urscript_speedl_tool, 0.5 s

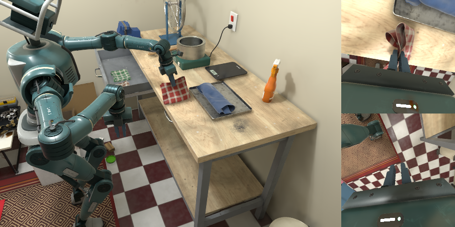R -218 725 805, 0 100 0, 99 0 17, 16. L 5 677 1138, 24 97 5, 35 -4 -94, 7. Base. Camera 1647, -1 61 79, 100 1 0

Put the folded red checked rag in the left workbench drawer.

speedl(in_tool([0.000, 0.000, 0.000, 0.00, 0.00, 0.00]), a=5) # right
rq_move(219) # right
speedl(in_tool([-0.007, -0.023, -0.027, 0.02, 0.01, 0.02]), a=5) # left
rq_move(241) # left
set_base([0.000, 0.000, 0.000])
